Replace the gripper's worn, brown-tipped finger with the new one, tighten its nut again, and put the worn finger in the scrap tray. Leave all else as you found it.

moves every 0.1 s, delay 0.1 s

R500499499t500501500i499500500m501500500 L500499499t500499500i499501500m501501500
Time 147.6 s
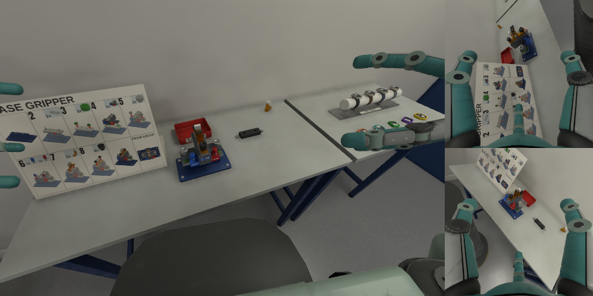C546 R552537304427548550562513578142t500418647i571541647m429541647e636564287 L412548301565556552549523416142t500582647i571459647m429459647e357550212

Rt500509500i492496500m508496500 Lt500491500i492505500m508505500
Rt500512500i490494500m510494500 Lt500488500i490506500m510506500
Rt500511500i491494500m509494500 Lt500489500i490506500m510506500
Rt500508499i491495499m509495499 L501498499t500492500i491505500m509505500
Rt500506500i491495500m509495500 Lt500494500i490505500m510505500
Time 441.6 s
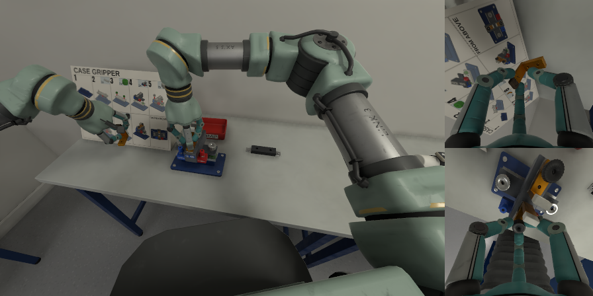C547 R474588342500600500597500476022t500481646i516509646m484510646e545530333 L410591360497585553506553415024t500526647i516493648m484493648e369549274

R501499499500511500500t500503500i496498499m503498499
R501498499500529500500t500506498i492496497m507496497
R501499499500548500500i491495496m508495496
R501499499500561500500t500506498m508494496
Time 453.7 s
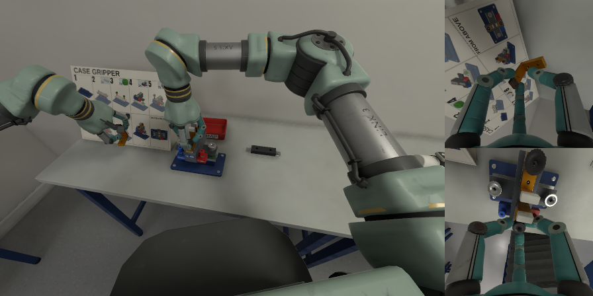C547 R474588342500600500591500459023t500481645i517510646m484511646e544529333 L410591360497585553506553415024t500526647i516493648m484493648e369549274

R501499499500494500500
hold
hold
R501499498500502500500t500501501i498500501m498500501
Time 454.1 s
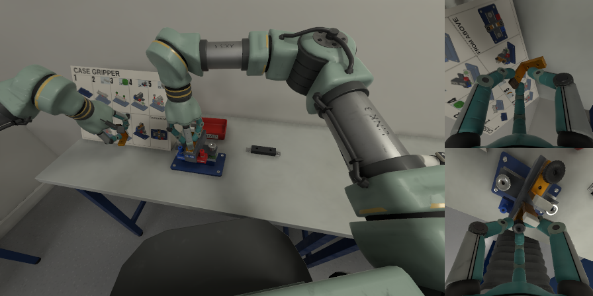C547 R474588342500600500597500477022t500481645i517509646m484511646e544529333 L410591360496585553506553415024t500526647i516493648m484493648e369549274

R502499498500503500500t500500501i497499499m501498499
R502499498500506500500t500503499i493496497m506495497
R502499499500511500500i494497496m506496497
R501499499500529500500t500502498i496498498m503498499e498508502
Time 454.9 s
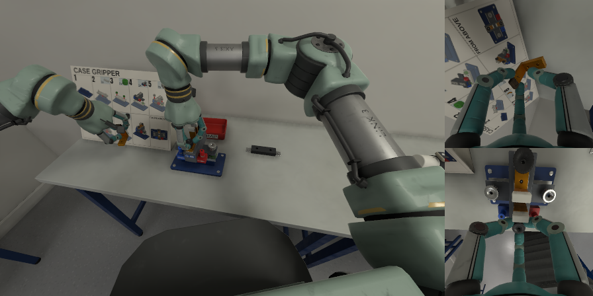C547 R474588342500600500573500431020t500482646i516508646m485510645e544531334 L410591360497585553506553415024t500526647i516493648m484493648e369549274

R501499499500522500500t500505498i493497497m506495497
Rt500504498i494497497m504496497
Rt500502499i495498498m503497498
hold
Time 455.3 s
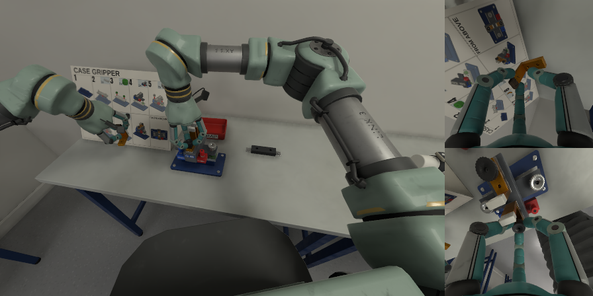C547 R474588342500600500541500409020t500482645i516508646m485509645e544533334 L410591360496585553506553415024t500526647i516493648m484493648e369549274

R501499499501499500500i496498498m502498499
R501498499501494500500t500501500i499499500m501499500
R501498499500487500500t500499500i501500500m499500500
R501498499500469500500i501501500
R501499499500452500500
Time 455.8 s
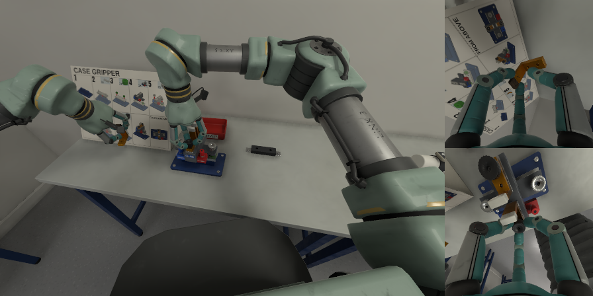C547 R474588342500600500547500412021t500481646i516509646m484509646e544532334 L410591360496585553506553415024t500526647i516493648m484493648e369549274

R502499499500439500500m500501500e499496499
R502499499500439500500i500499500
R502498499500457501500
R501498499500478501500
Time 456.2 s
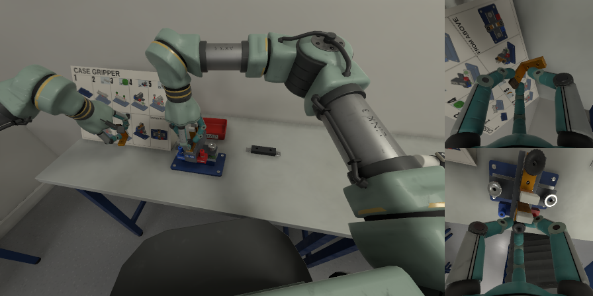C547 R474588342500600500591500459023t500481645i517509646m483510646e544530333 L410591360496585553506553415024t500526647i516493648m484493648e369549274

hold
hold
hold
R502499499500502500500t500502501i498500500m502499501
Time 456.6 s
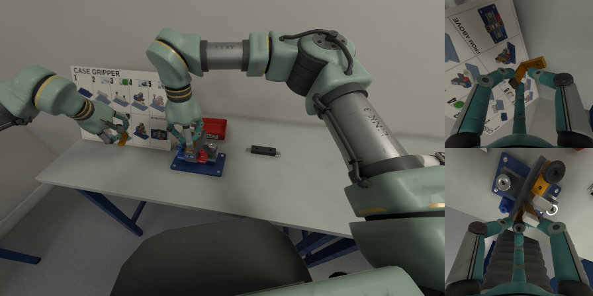C547 R474588342499600500597501477024t500480646i517509646m483510646e545529333 L410591360496585553506553415024t500526647i516493648m484493648e369549274

R502500499500503500500t500501500i497499499m502499499
R502500499500506500500t500503499i493497498m505497498
R501499498500512500500t500501499i497498498m503498498
R501499498500529500500t500502499i496498499
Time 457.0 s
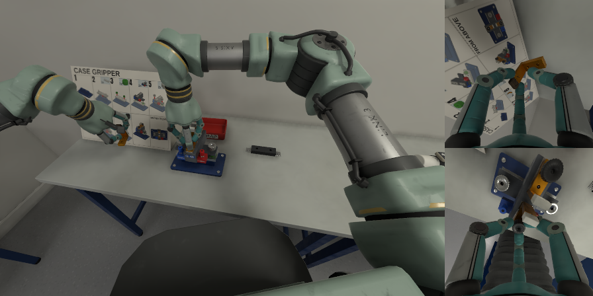C547 R474588342500600500596500473021t500481646i516509646m484510646e545530333 L410591360497585553506553415024t500526647i516493648m484493648e369549274

R501499498500548500500i496498498m504497498
R501499499500561500500t500503499i495499498
R501499499500561500500
R501499499500543500500t500504498i493499497m504496498
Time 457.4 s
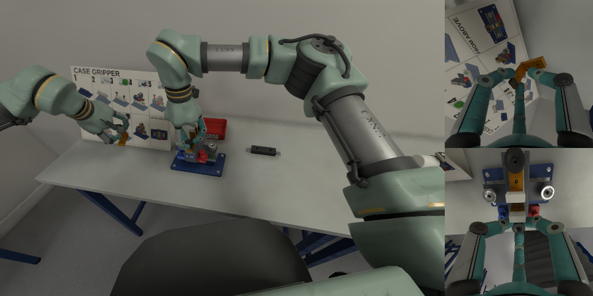C547 R474588342500600500565500424020t500481646i516508646m485510645e545531334 L410591360496585553506553415024t500526647i516493648m484493648e369549274

R501499499500522500500t500504498i493498497m505495498
Rt500505498i492497497m505495497
hold
hold
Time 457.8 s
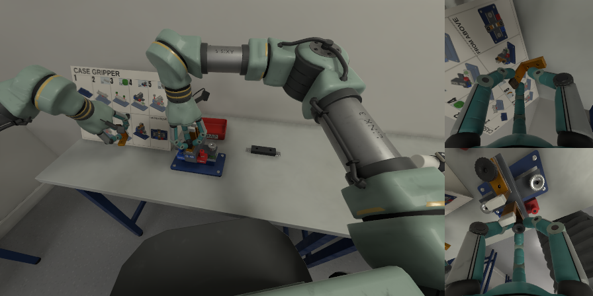C547 R474588342500600500541500409019t500482645i515508646m485509645e544533334 L410591360496585553506553415024t500526647i516493648m484493648e369549274

R501498499500494500500t500502499i496499498m503498499
R501498499500486500500t500500499i500500499m500500501
R501498499500468500500t500499500i501501500m499501500
R501498499500451500500t500499500i501500500
R501498499500439500500
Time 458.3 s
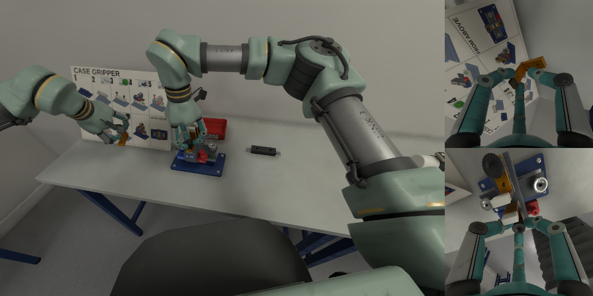C547 R474588342500600500556500417022t500481645i516509646m484509646e544532334 L410591360496585553506553415024t500526647i516493648m484493648e369549274

R501499499500439501500e499496499
R501499499500457501500
Rt500501500
hold
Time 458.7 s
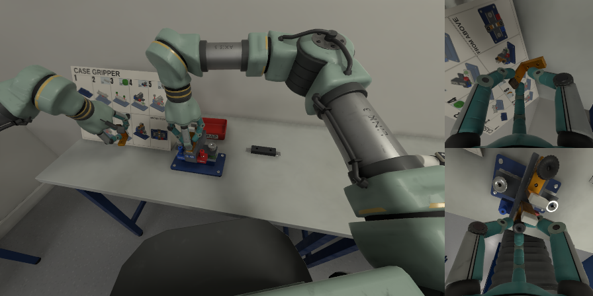C547 R474588342500600500596500472023t500481645i517509646m483510645e544529333 L410591360496585553506553415024t500526647i516493648m484493648e369549274

hold
Ri499499499
Rt500501501i498499500m501499501
Rt500500501i498499499m501499500
R502499499500502500500t500503499i494497498m505497498
R502499499500506500500t500506497i491496496m508495496
